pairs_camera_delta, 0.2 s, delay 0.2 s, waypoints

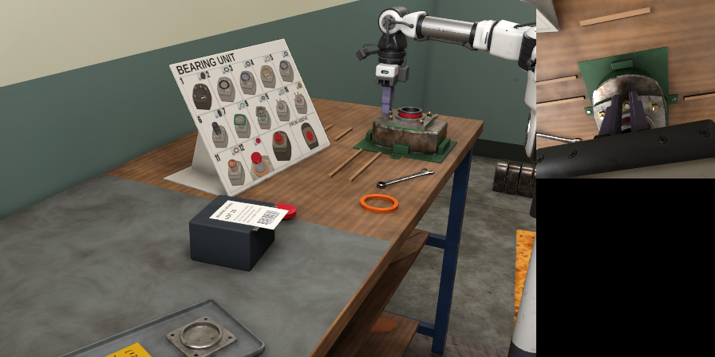R 311 -184 1556, -1 92 38, 42 -34 84, 13. Base. Camera 1360, 0 -93 -38

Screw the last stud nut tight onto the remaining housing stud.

position x=+3 y=-1 z=+3 rotation rx=-0.4 ry=+28.7 rz=+11.4 grip=-2 | base forward=+0 left=+0 turn_left=+0.0
